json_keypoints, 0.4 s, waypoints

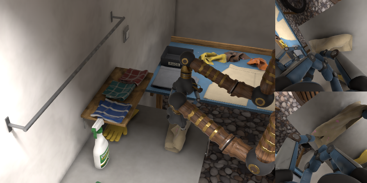R 527 -278 1016, -3 16 -99, 98 20 1, 57, tips 0 -42 179, -25 0 113, 0 35 179, 14 0 154. L 500 -112 1045, 0 -51 -86, -42 78 -46, 0, tips 0 6 175, -25 0 113, 0 -13 179, 16 0 150. Base. Camera 279 1205 2206, 27 -76 -59, -95 -32 -1
{"right": {"points": [529.8, -297.3, 1134.7, 488.9, -285.8, 1016.0, 564.7, -270.5, 1016.5], "thumb": [0.0, -42.0, 179.0], "index": [-25.2, -0.1, 113.5], "middle": [0.0, 35.0, 178.6], "ring": [13.9, 0.0, 153.5]}, "left": {"points": [500.6, -50.4, 1148.4, 495.8, -103.8, 1040.6, 504.1, -119.4, 1049.8], "thumb": [0.0, 5.6, 175.4], "index": [-25.4, 0.0, 112.8], "middle": [0.2, -12.5, 179.4], "ring": [15.5, 0.3, 149.5]}, "base": [0.0, 0.0, 0.000]}

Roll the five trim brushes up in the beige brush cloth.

{"right": {"points": [505.2, -293.8, 1129.6, 465.5, -259.1, 1015.4, 540.5, -249.9, 1017.1], "thumb": [0.0, -40.5, 177.5], "index": [-25.8, -0.2, 113.7], "middle": [0.0, 35.1, 178.5], "ring": [16.0, 0.0, 151.7]}, "left": {"points": [499.8, -50.1, 1148.4, 495.1, -103.5, 1040.6, 503.5, -119.2, 1049.8], "thumb": [0.0, 2.3, 173.8], "index": [-26.1, 0.0, 113.4], "middle": [0.2, -3.8, 174.3], "ring": [18.1, 0.3, 146.9]}, "base": [0.0, 0.1, 0.000]}
